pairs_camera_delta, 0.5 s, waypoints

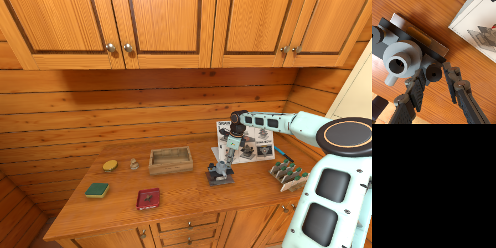R 257 213 726, 0 87 49, 52 -42 74, 33. Base. Camera 662, 0 -88 -48

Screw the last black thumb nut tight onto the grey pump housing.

position x=+1 y=+2 z=+0 rotation rx=-0.2 ry=-53.5 rz=-29.9 grip=+1 | base forward=+0 left=+0 turn_left=+0.0
